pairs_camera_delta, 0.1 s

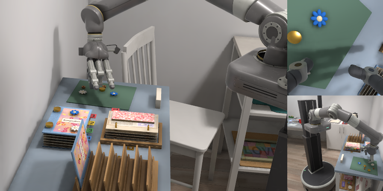R -189 -40 1833, 0 99 15, 35 14 -93, 65, tips 0 -55 176, 30 125 157, 0 34 162, -30 125 157. Base. Camera 866, 7 -89 -45

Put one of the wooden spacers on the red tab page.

position x=-14 y=-7 z=+24 rotation rx=+4.1 ry=-3.0 rz=+0.0 grip=-18 thumb thumb_x=+0 thumb_y=+11 thumb_z=-9 index index_x=+0 index_y=+0 index_z=+0 middle middle_x=+0 middle_y=-8 middle_z=-2 ring ring_x=+0 ring_y=+0 ring_z=+0 | base forward=+0 left=+0 turn_left=+0.0
